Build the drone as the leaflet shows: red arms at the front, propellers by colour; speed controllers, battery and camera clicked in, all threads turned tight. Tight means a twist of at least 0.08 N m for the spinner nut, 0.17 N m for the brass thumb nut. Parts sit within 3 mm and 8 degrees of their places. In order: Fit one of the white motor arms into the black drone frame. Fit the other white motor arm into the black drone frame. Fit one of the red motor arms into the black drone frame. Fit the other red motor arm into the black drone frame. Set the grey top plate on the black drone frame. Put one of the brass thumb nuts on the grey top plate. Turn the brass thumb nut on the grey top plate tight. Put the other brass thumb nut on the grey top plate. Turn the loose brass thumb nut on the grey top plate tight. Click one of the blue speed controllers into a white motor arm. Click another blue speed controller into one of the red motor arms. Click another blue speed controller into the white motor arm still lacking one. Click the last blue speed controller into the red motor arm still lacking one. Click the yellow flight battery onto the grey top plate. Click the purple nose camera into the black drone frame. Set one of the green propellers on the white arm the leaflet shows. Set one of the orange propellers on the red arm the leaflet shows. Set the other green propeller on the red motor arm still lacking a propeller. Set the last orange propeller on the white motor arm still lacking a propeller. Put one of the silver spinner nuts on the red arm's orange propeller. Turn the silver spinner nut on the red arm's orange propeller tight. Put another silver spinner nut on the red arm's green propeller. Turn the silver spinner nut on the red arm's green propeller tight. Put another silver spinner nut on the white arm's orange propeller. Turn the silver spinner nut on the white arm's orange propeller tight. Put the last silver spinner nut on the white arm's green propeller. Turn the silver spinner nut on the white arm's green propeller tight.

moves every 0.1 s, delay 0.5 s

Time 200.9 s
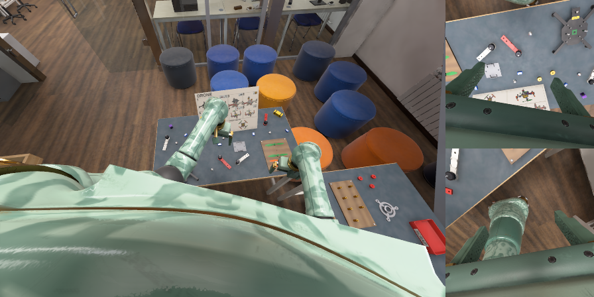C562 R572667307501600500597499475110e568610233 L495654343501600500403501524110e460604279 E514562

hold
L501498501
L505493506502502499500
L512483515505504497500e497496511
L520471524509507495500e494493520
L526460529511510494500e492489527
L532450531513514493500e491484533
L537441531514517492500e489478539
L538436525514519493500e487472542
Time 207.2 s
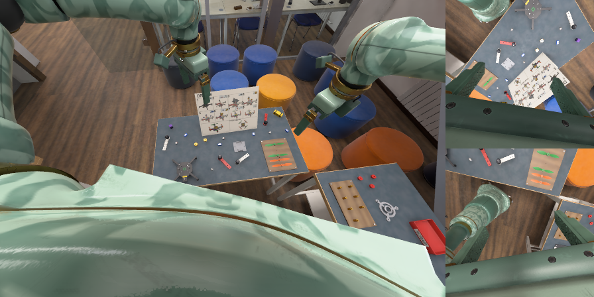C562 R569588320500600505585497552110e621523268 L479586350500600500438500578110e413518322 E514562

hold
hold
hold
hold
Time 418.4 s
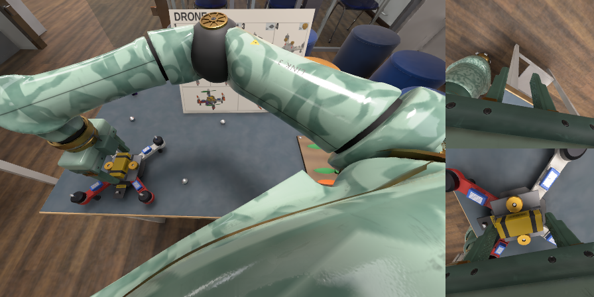C560 R430593293501600502499498600081e498532315 L347581261501600501467500594037e371541194 E471560

R557483534500506500500 L504524525500514501500
R559491534500506499500 L501517510501506501500
R560495534500506499500
R561497535500506499500
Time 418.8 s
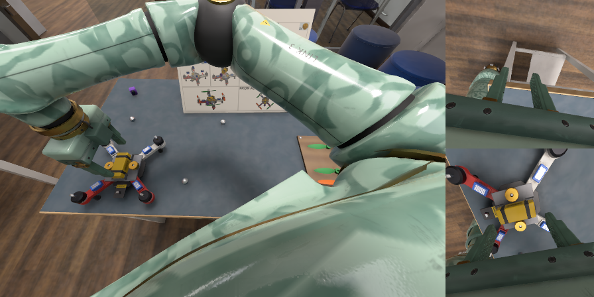C560 R434582295500600502501498600081e502524318 L350583288501600500517500598037e374547222 E471560

R561498535499505499500e563504514
R558502534499505499500 L500500499500500500500
R554507532500505499500
R542514524500504499500
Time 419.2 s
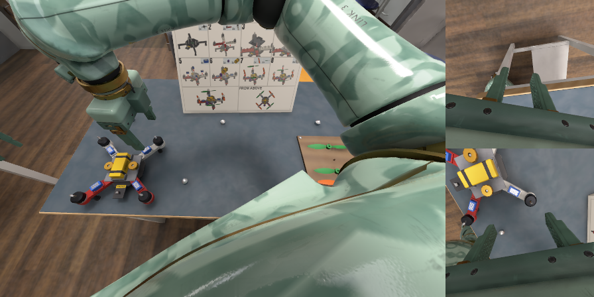C560 R456574308499600502509498600081e524517331 L352591301501600500541500591037e379551235 E471560

R528518515
R513513508500501499500
R505506502
hold
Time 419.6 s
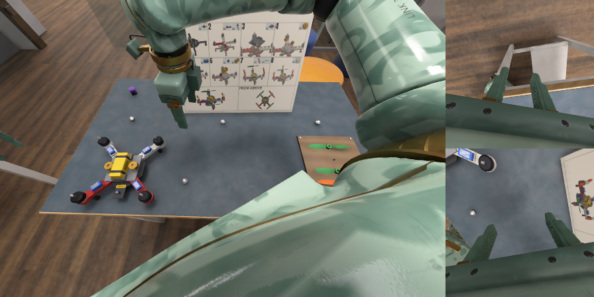C560 R480573322499600502517499599081e551518337 L352591301500600500541499591037e379551235 E471560

hold
R500499500
hold
B500501497
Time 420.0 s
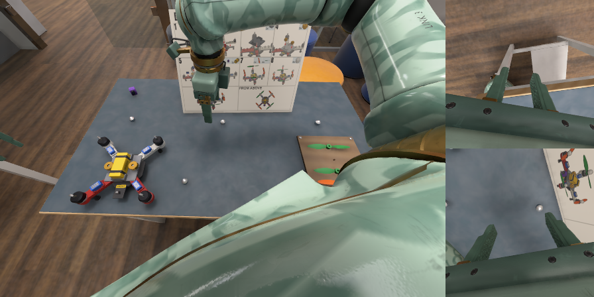C560 R493579330500600501520499598081e565523337 L352591301500600500541499591037e379551235 E471560

B500504489
B501509477
B502514464
B502519453
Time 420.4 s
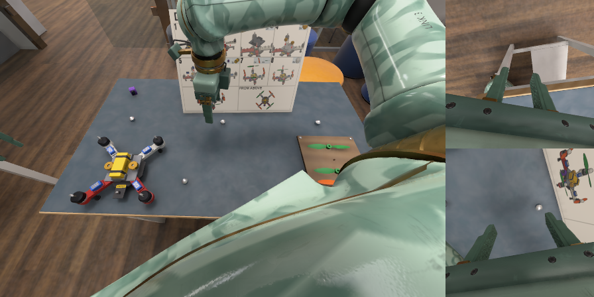C560 R493579330500600501521499598081e565523337 L352591301500600500541499591037e379551235 E471560

B503522443
B504525435
B504528428
B504530424
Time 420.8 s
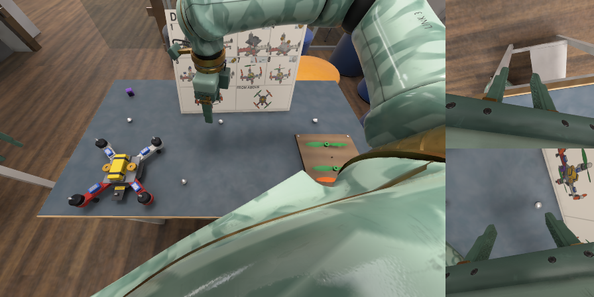C560 R493579330500600501521499598081e565523337 L352591301500600501541499591037e379551235 E471560

B505530421
B505530421
B504530423
B504528427
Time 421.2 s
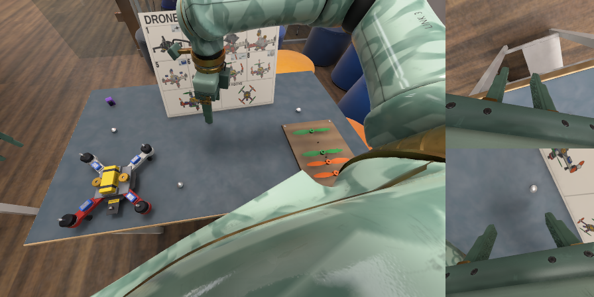C560 R493579330500600502521498598081e565523337 L352591301500600501541499591037e379551235 E471560

B504526433
B503523440
B502520449
B502515461
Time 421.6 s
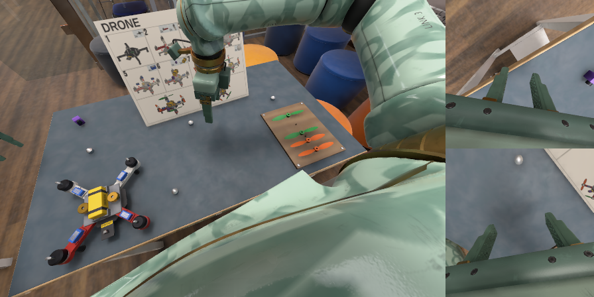C560 R493579330500600501521499598081e565523337 L352591301500600500541499591037e379551235 E471560

B501510473
B501505485
hold
hold
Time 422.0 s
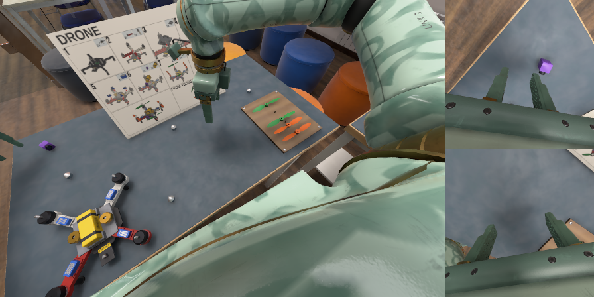C560 R493579330500600501521499598081e565523337 L352591301500600500541500591037e379551235 E471560

hold
hold
hold
L499511496500499500500
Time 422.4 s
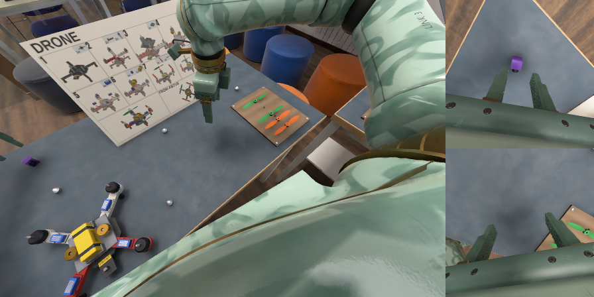C560 R493579330500600501521499598081e565523337 L352591301500600500541500591037e379551235 E471560

L498523492
L498528493500499500500
L499525497
L500519499
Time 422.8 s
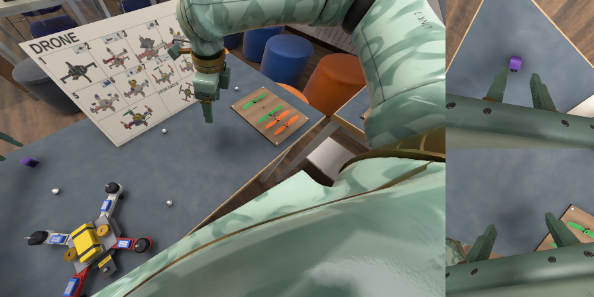C560 R493579330500600501521499598081e565523337 L352591301500600500541499591037e379551235 E471560

L500512500
L500505500
L501501500
hold
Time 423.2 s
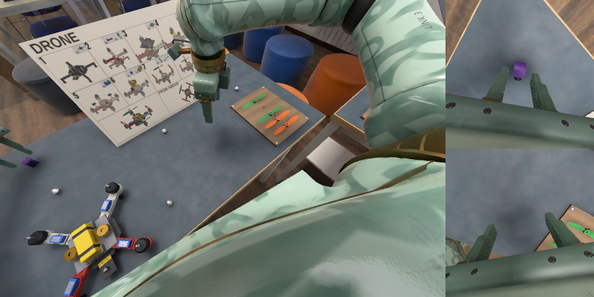C560 R493579330500600501521499598081e565523337 L351600299500600500540500592037e379555233 E471560

L500499499500500500473
hold
hold
hold
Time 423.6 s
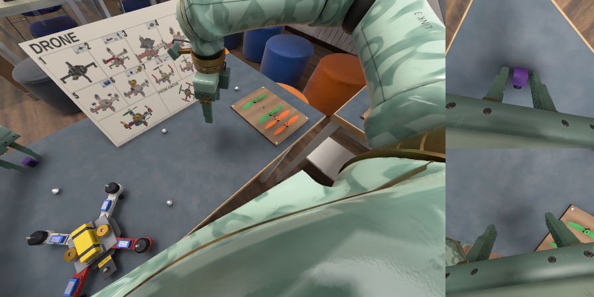C560 R493579330500600501521499598081e565523337 L351605299500600500540500592037e380558233 E471560

hold
hold
hold
hold
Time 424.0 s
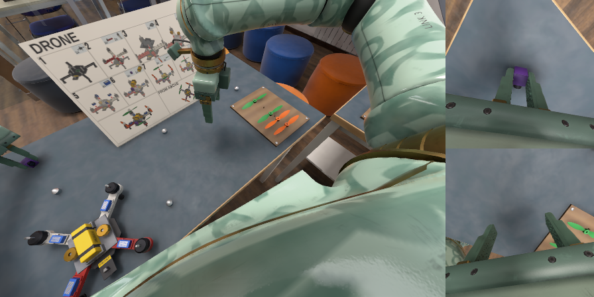C560 R493579330500600501521499598081e565523337 L351605299500600500540500592021e380558232 E471560

L501499500
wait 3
R512489502500499500460 L503483499500501500500
R526480505500498500460 L509468499500503500500
R546480509500497500460 L526460497501508500500
R560487512500495500479 L545464496500513500500
R567493515500494500500 L558472496499515500500
R568498515500494500500 L565481496499516499500
R569500515500495499500 L567487495499516499500
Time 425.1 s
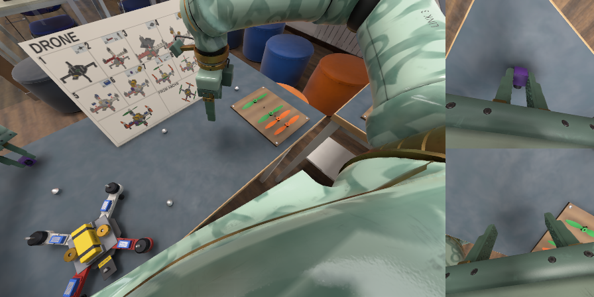C560 R497576331500600501520499598063e567522337 L352601299500600501541499591021e380557232 E471560

R570500515500495499500 L568490494499516499500
R570500515500495499500 L568491495500516499500
R570500515500494499500 L569492495500516498500
R570500515500494499500 L569492496499516499500
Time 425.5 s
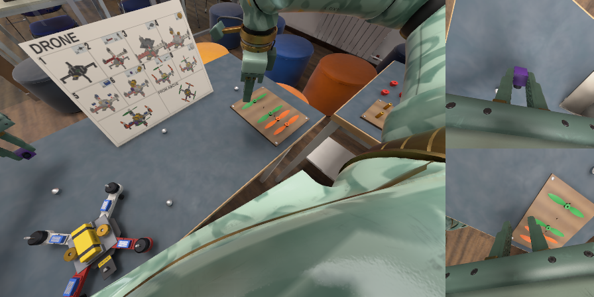C560 R521571336499600501513499599027e589522329 L371587298499600501557500582021e376553228 E471560

R570500515500495499500 L569491496499516499500
R570500516500495499500 L569491496500516499500e515494533
R570500516500494499500 L568491496500516499500e519494536
R570501516500494499500 L568492496500516499500e525492540
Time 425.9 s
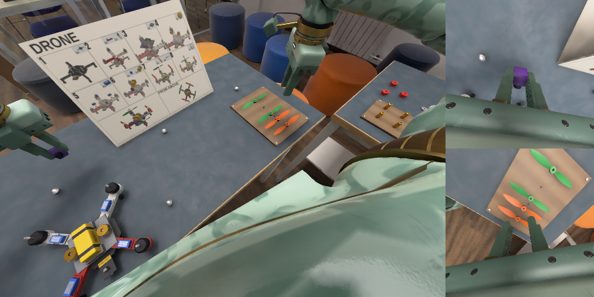C560 R550571342499600501505499600027e612529313 L399583295499600501574500567021e376549229 E471560

R569502515500495499500e508510482 L568492496500516499500e529492541
R567507514501495499500e505511487 L567496495500515499500e534496541
R562513514501495499500e503509491 L562502496499514499500e536500537
R547520510e501508495 L548509497500511499500e531508527
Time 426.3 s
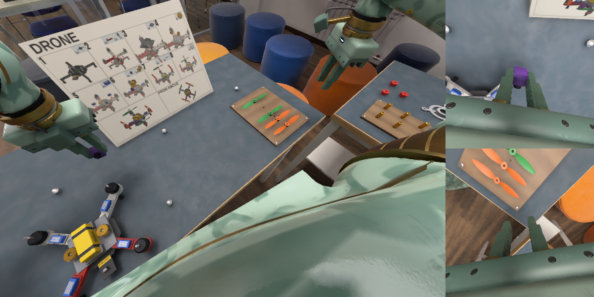C560 R579571349499600500497500600027e624534296 L428579293500600501588500548021e380546240 E471560

R529523506500498498500 L531515498500506499500
R513515502 L514512499
R504505501
L501500499
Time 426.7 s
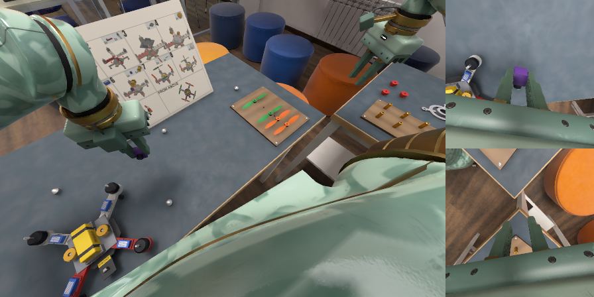C560 R607574354499600500489500599027e627538288 L455577291500600500596500527021e392543257 E471560

hold
B500500501
B498501508
B494503520
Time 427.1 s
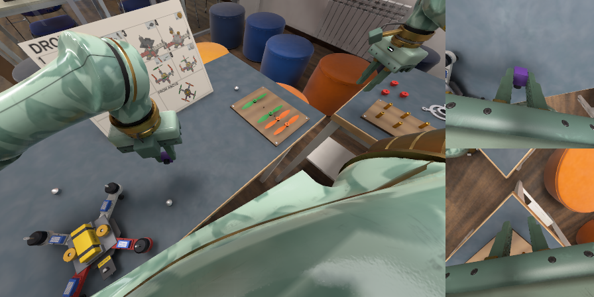C560 R617581357500600500486500599027e628541286 L466582291500600500598500520021e401546264 E471560

L499499499 B490506535
L499499499501501500500 B487508548
L499499499 B484509560
L500500499500500500500 B481509568
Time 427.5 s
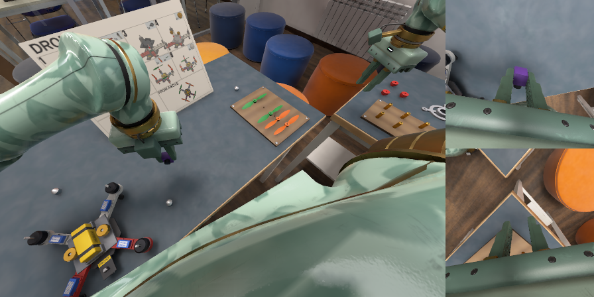C560 R617581357500600500486500599027e628541286 L467582291501600500598499520021e402547265 E471560

B479510574
L500499499 B478511576
B479511574
B480510570
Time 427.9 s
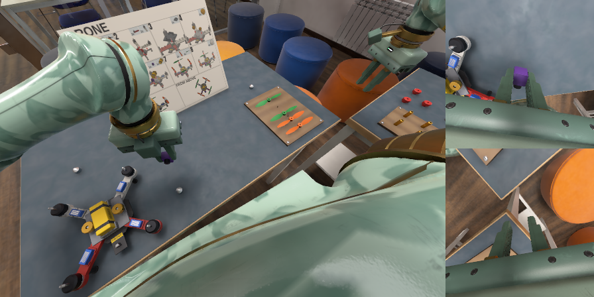C560 R617581357500600500486500599027e630541285 L467582291501600500598499519021e403547268 E471560

B483509562
B485508552
B489506540
B493504526
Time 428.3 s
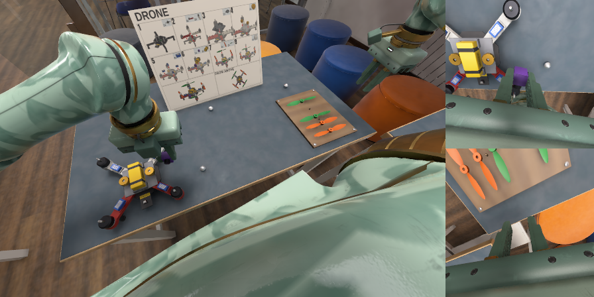C560 R617581357500600500486500599027e630541285 L467582291501600500598499519021e403547269 E471560

hold
hold
hold
hold
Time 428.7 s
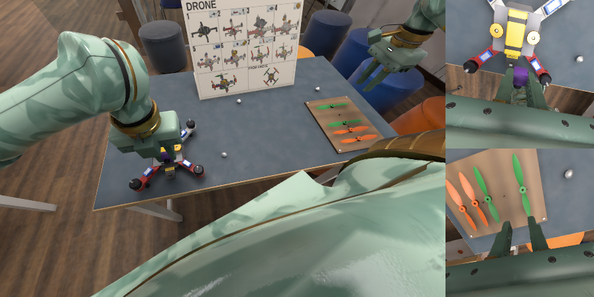C560 R617581357500600500486500599027e629541286 L467582291501600500598499519021e402547267 E471560

hold
hold
hold
L500503499
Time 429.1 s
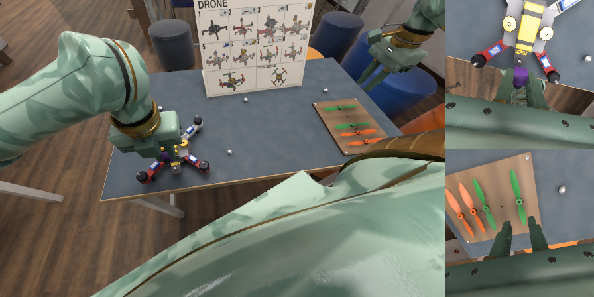C560 R617581357500600500486500599027e628541287 L467582291501600500598500519021e401546264 E471560

L499509498
L499522498
L499530499
L500522499
L500508499500500500500
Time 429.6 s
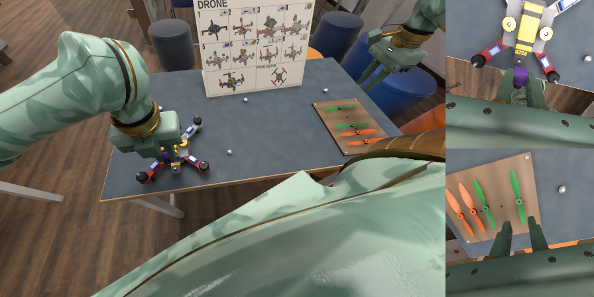C560 R617581357500600500486500599027e628541287 L467582291500600500598500519021e402546264 E471560

hold
L500499500
hold
L500502500
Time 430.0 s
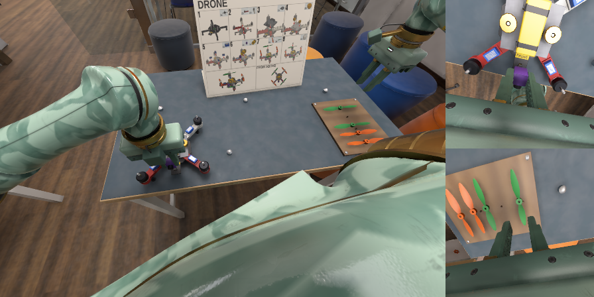C560 R617581357500600500486500599027e628541287 L466591290501600500598499519021e402554263 E471560

L500504500
L500505500
L500505500
L501505500
L500505500
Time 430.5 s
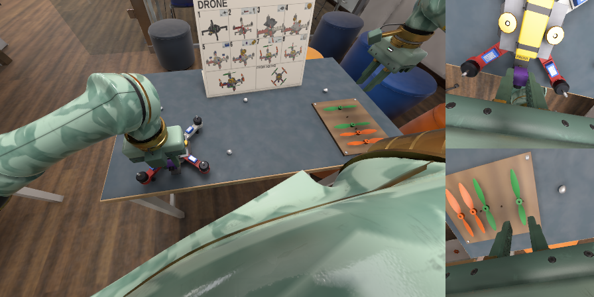C560 R617581357500600500486500599027e628541287 L466592290501600500598499519021e402556262 E471560

L500505500
L500505499
L500505499e502508498
L500506500
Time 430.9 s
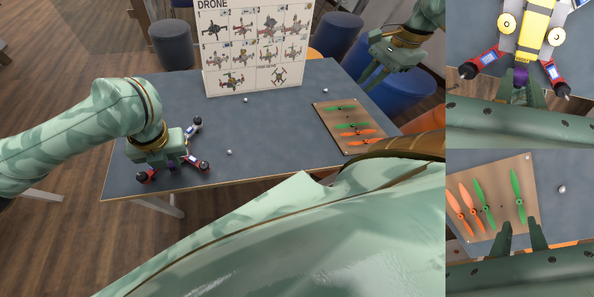C560 R617581357500600500486500599027e628541287 L466594291501600500598499519021e402557262 E471560

L500505500
L500505500
L500508500
L500510500
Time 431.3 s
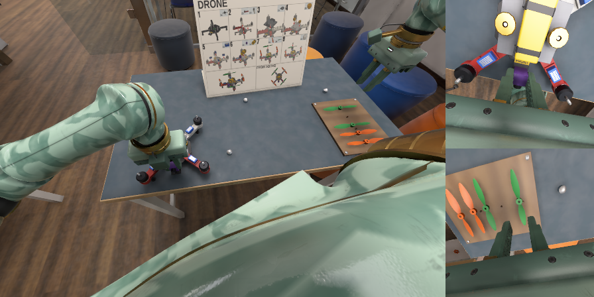C560 R617581357500600500486500599027e628541287 L466596291501600500598499519021e402559261 E471560

L500511500
L500500501
L500500500
hold
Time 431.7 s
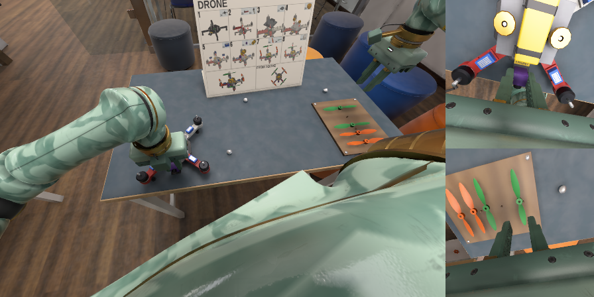C560 R617581357500600500486500599027e628541287 L466598291501600500598499519021e403562261 E471560

L500500499
hold
hold
L500499499
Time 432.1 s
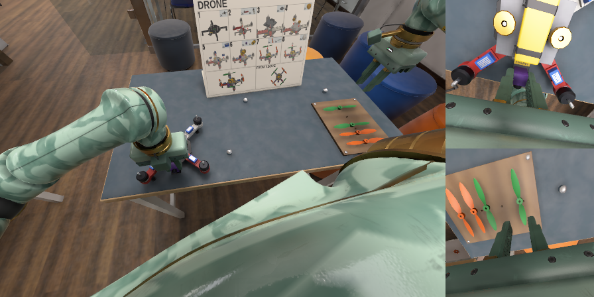C560 R617581357500600500486500599027e628541287 L466598291500600500598500519021e403561261 E471560

hold
hold
L500498499
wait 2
R498506499500495500527 L500499499
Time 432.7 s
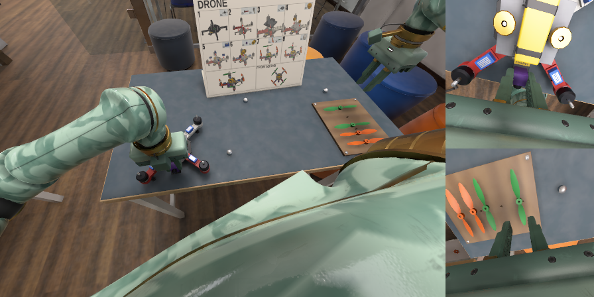C560 R617581357500600500486500599027e628541286 L466598291500600500598500519021e403561260 E471560

R497513499500490500500 L500500499500500500512
R497515499500486500500
R497514499500485500500 L500497499
R497513499500484500500 L499483499500499500500
R498512500500483500500 L496468498500497500500
R499512500501483500500 L482460491500491500500
R498512499501484501500e500507498 L465461482500484500500e467462480
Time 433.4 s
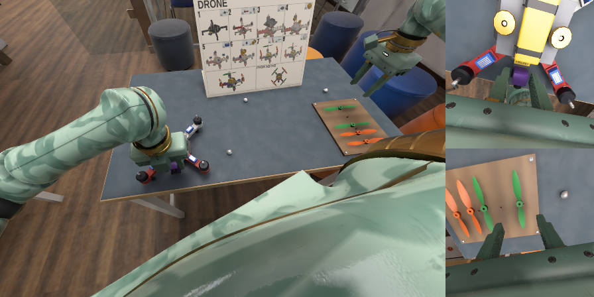C560 R617585357500600500477500597054e628541286 L466598291500600500598500519033e403561261 E471560

R497512499500484501500e499508499 L451470475500480500500e458471463
R498512499500483500500 L443481472499478500500e455480450
R499513499500483500500 L440490471499478500500e457487441
R499514499500484500500 L440494470499478500500e463491435
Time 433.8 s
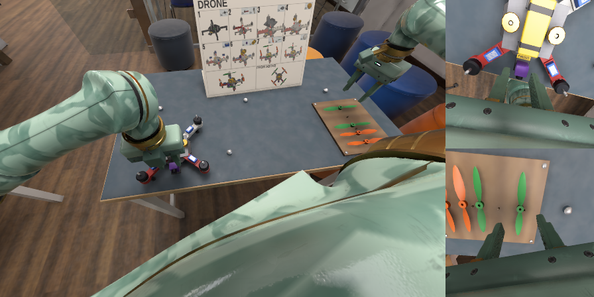C560 R616590357501600500454501589054e628542286 L465589290500600500597500522033e401554262 E471560

R500516500501487500500 L439495469499478500500e470493430
R500517500501490500500 L439495469499478500500e478494428
R500514499 L439496469499478501500
R500510499500498500460 L439496470499478501500
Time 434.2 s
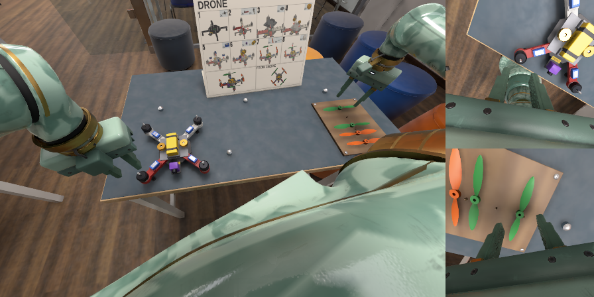C560 R615596357500600500434500575054e628545286 L444578280501600500587499549033e385542248 E471560

R500505499500500500460 L439496470499478501500
R500499500500500500470 L439497469499478501500
R497483500 L440502470499479501500
R491468499 L444506472500480501500
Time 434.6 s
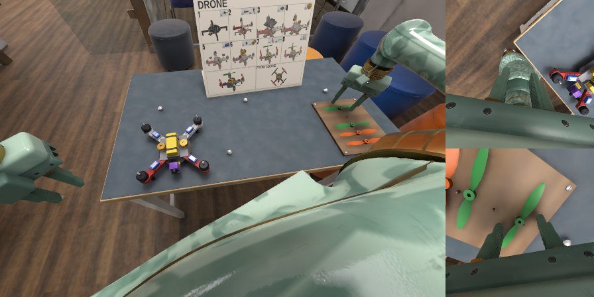C560 R615603357500600500422500562054e627547285 L419576268502600501567499574033e372539220 E471560

R477465496500498500500 L458513478500486501500
R462469493500497500500 L472517486499492501500
R453478491500497500500 L486513494499496501500
R448486490499497500500e496492513
